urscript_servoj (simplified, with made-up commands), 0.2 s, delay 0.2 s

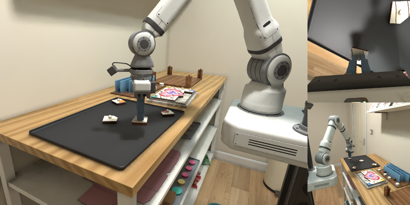R joints -43 27 114 1 38 6, 410 327 958, -1 1 -100, 58 -81 -1, 11. Torso joints 538. Base. Camera 107 847 1200, 42 -85 -31, -89 -45 4
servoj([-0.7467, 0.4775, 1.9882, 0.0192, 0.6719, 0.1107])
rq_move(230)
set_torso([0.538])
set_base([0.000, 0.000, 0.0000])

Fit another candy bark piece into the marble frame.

servoj([-0.5816, 0.3760, 2.1715, 0.0116, 0.5907, 0.2603])
rq_move(255)
set_base([0.000, 0.000, 0.0005])
